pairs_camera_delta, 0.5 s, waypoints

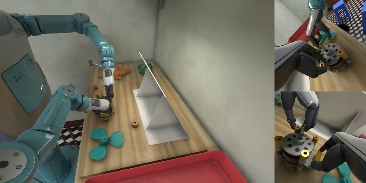R -160 103 647, 0 56 83, 98 -15 11, 18, tips 15 23 124, 15 69 126, 6 45 63. L -147 15 710, 0 80 60, -28 -57 77, 8, tips 15 -35 124, 23 -57 125, 6 -57 125. Base. Camera 547, 1 -80 -60

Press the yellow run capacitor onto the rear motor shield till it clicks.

R: position x=-1 y=+3 z=+0 grip=-15 thumb thumb_x=+1 thumb_y=+17 thumb_z=-4 index index_x=+2 index_y=-16 index_z=-4 middle middle_x=+0 middle_y=+0 middle_z=+1 | L: position x=+0 y=+1 z=+1 rotation rx=+0.1 ry=-0.4 rz=+0.0 grip=-8 thumb thumb_x=-1 thumb_y=-26 thumb_z=-11 index index_x=-2 index_y=+14 index_z=-5 middle middle_x=-1 middle_y=+11 middle_z=-6 | base forward=+0 left=+0 turn_left=+0.0
